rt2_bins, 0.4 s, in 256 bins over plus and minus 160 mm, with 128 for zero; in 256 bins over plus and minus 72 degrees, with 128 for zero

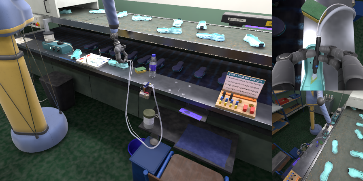R 212 -927 812, -21 -35 -91, -85 52 -1, 6, tips 0 -16 159, 15 13 159, -15 12 160. Base. Camera -1419 -1101 1562, 83 3 -55, 4 -100 1

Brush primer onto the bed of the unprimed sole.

0 143 154 127 128 128 128 255 128 128 128 128 128 128 128 128 128 128 128 128
